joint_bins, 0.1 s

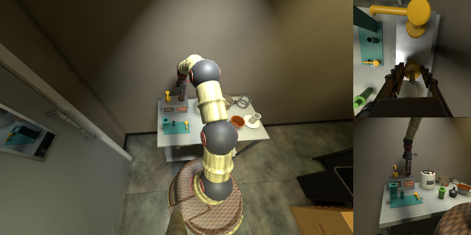R joints 9 33 25 68 0 54 -92, 723 -111 169, 0 0 -100, 99 -14 0, 48. Torso joints 254. Camera 50 168 933, 52 -18 -83, -33 -94 0

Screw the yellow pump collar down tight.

128 128 128 128 128 128 169 84 128
